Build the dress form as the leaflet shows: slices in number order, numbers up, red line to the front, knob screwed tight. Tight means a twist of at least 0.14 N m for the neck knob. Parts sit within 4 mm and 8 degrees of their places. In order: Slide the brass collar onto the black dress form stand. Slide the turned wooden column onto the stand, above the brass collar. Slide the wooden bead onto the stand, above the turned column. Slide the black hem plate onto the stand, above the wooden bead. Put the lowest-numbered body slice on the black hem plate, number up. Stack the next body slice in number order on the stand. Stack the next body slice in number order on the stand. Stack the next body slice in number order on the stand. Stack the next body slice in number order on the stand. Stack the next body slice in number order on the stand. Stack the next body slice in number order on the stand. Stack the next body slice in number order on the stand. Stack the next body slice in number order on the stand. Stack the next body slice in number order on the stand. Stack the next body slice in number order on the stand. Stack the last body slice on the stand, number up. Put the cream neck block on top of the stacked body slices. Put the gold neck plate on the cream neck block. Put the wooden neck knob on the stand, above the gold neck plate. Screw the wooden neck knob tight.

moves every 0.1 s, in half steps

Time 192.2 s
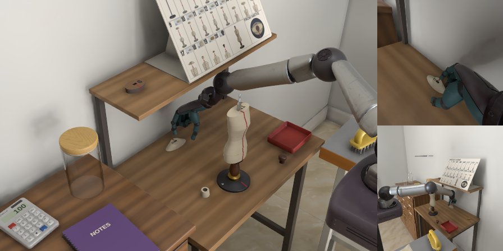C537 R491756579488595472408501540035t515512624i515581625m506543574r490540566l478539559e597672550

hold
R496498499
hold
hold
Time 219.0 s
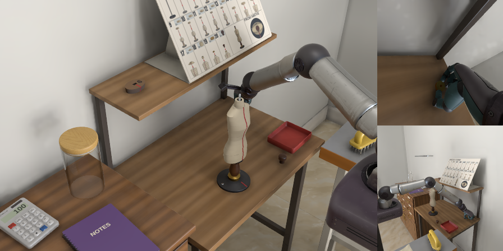C537 R544771633493600500495500600013t517527606i517565607m506543571r490540563l479539557e583664543

R506454479500496500500i501495499m500500497r500500497l500500498
R509436463500492500500m500500497r500500497l500500498
R511426439500488500500
R515422419500484500500m500500497r500501498l500501498
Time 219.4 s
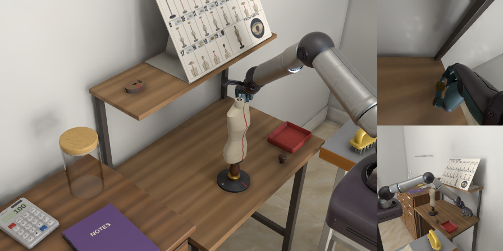C537 R545763629493600500492500600013t517527607i518565608m506544568r490540560l479540554e584652540

R515420405500482500500
R517422397500482500500
R515424395498482500500m500501499r499501499l500501499
R511424392498482500500
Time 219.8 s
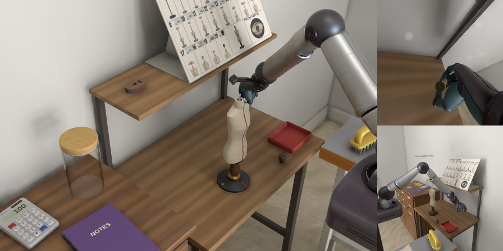C537 R548748610493600499481499598013t517527607i518565608m506544565r490541558l479541553e585632529

R509422396498482500500
R504418397498484500500
R500414400498486500500
R495410404498490500500
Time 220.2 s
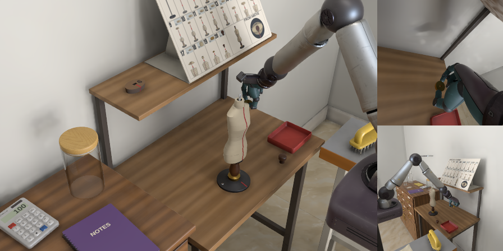C537 R549734592493600498471500596013t517527607i518565608m506544565r490541558l478541552e589616516

R490408409500490500500
R487404412500492500500e556434425
R485402416498494500500
R482400420498496500500
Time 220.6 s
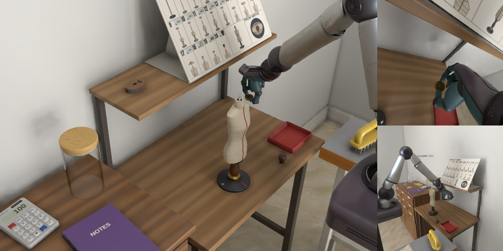C537 R546717577493600498467499594013t517527607i518565608m506544565r490541558l478541552e598603502

R480400419498496500500
R478400419500496500500
R479402415500494500500
R481404413498494500500
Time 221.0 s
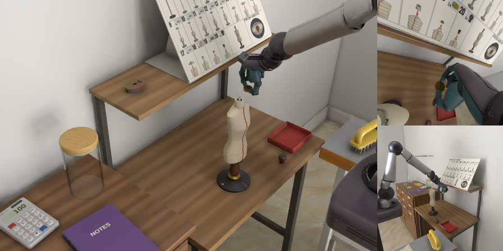C537 R542700563493600498465499593013t517527607i518565608m506544565r490541558l478541552e608596487

R482410407498492500500
R481418401498490500500
R479436401500488500500
R476456406500488500500
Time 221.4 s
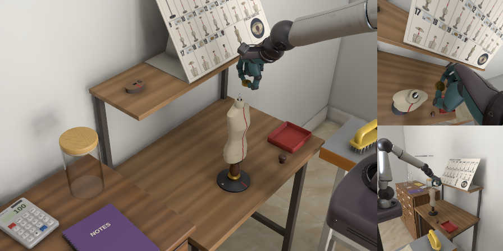C537 R539686546493600498459499591013t517527607i518565608m506544565r490541558l478541552e617592474

R473476422498488500500
R474492440498490500500
R480500462
R489502480
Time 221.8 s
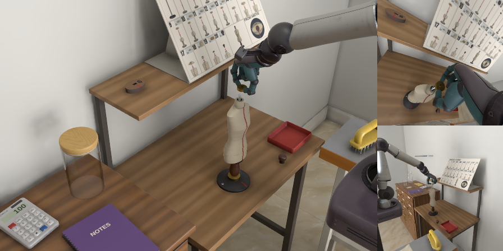C537 R534683534494600497454500589013t517527607i518565608m506544565r490541558l478541552e619592469

hold
hold
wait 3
R504498503
hold
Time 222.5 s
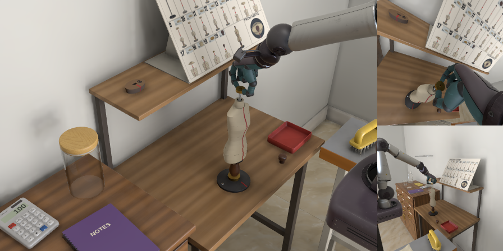C537 R533683533493600497454500589013t517527607i518565608m506544565r490541558l478541552e619592470

hold
hold
R502504502
R501508504
R501514504
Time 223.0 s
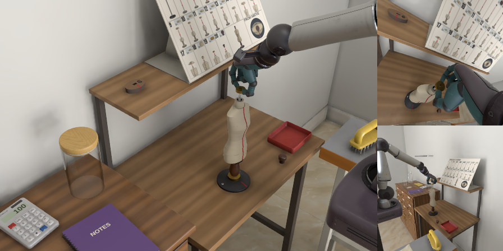C537 R533684534493600497454500589013t517527607i518565608m506544565r490541558l478541552e619592470

R502514502
R502514500
R502514500
R502524500
